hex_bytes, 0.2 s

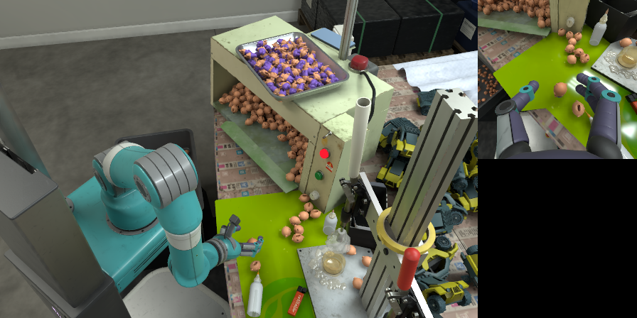R -3 862 586, 54 52 66, 78 0 -63, 53, tips 0 -34 123, 10 33 123, -10 33 123. Camera 1710, -2 71 71, 100 3 0

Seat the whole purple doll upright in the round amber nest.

78580787D80689680D89B8007EA800800825800800825800
